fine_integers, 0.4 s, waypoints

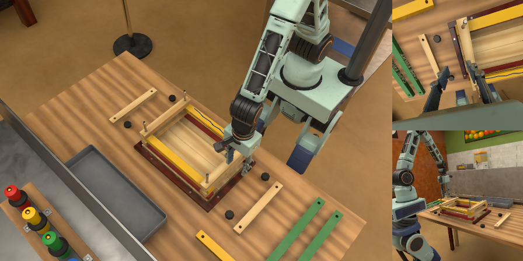R 432 44 155, 0 0 -100, -2 -100 0, 52. Base. Camera 940 347 1154, -42 -40 -81, -68 73 -1
43152,4354,15523,-31387,240,-38,5201,0,0,0

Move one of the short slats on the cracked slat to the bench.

42934,136,16315,-31465,253,9,5202,-8,-2,0
